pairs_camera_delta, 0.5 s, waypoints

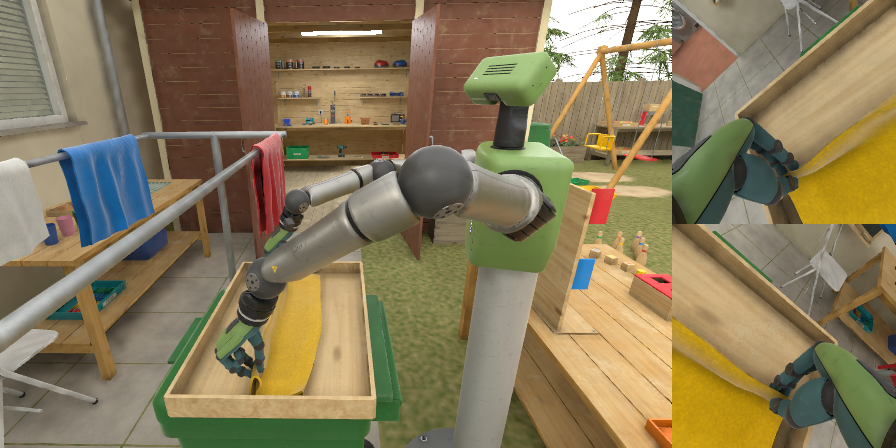R -162 140 1103, 27 90 35, -96 25 12, 2, tips 16 33 125, 25 50 126, 8 50 125, -10 43 56, -22 42 51. L -171 290 711, 26 90 34, 96 -24 -11, 2, tips 15 -31 125, 25 -47 125, 5 -49 125, -10 -43 56, -22 -41 51. Camera 1473, -1 -93 -36

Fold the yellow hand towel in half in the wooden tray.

R: position x=+5 y=-5 z=-2 rotation rx=-0.1 ry=+0.0 rz=-0.3 grip=-2 thumb thumb_x=+1 thumb_y=+26 thumb_z=-10 index index_x=-5 index_y=-11 index_z=-5 middle middle_x=-3 middle_y=-10 middle_z=-5 ring ring_x=+0 ring_y=+0 ring_z=+0 little little_x=+1 little_y=-1 little_z=+0 | L: position x=+6 y=-5 z=-2 rotation rx=+0.1 ry=+0.2 rz=-0.4 grip=-2 thumb thumb_x=+3 thumb_y=-28 thumb_z=-10 index index_x=-4 index_y=+10 index_z=-4 middle middle_x=+0 middle_y=+9 middle_z=-5 ring ring_x=+0 ring_y=+0 ring_z=+0 little little_x=+1 little_y=+0 little_z=+1
